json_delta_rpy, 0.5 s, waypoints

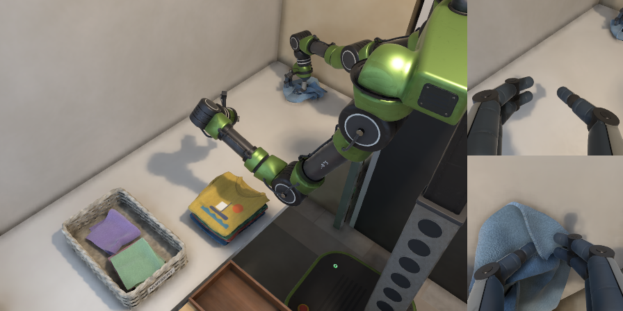R 664 -433 847, 32 1 -95, 93 -16 32, 23, tips 0 -21 145, 12 20 146, -12 19 146. L 650 75 1013, 56 -49 -66, -74 -65 -14, 33, tips 0 26 145, 12 -24 147, -12 -24 147. Base. Camera -140 978 2050, 44 -54 -72, -77 -64 1

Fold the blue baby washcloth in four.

{"right": {"position": {"x": -0.2, "y": 0.7, "z": -0.3}, "rotation": {"roll": -1.3, "pitch": -1.1, "yaw": -0.6}, "grip": 0.03, "thumb": {"thumb_x": 0.0, "thumb_y": 9.5, "thumb_z": -1.6}, "index": {"index_x": 0.0, "index_y": -9.2, "index_z": -2.4}, "middle": {"middle_x": 0.0, "middle_y": -9.0, "middle_z": -2.4}}, "left": {"position": {"x": 0.1, "y": 0.0, "z": 0.2}, "thumb": {"thumb_x": 0.0, "thumb_y": 0.1, "thumb_z": 0.0}, "index": {"index_x": 0.0, "index_y": -0.1, "index_z": -0.1}, "middle": {"middle_x": 0.0, "middle_y": -0.1, "middle_z": -0.1}}, "base": {"forward": 0.0, "left": -0.1, "turn_left": 0.0}}
